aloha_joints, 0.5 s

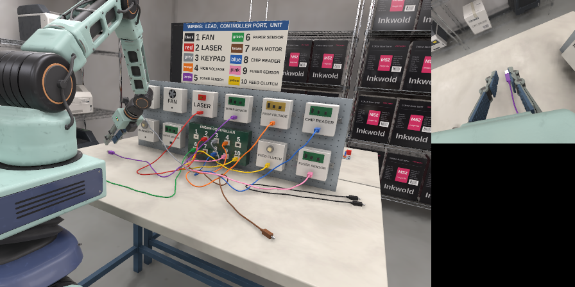R joints -18 49 5 98 -103 -37 51, 527 383 69, 7 70 -71, 99 -12 -2, 29. Torso joints 417. Base. Camera -257 -544 369, 85 46 -24, 49 -87 7
[-0.307, 0.856, 0.085, 1.718, -1.796, -0.646, 0.890, 0.21, 0.417, 0.000, 0.000, 0.000]

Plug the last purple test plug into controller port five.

[-0.306, 0.872, 0.088, 1.710, -1.778, -0.635, 0.871, 0.21, 0.417, 0.000, 0.000, 0.000]
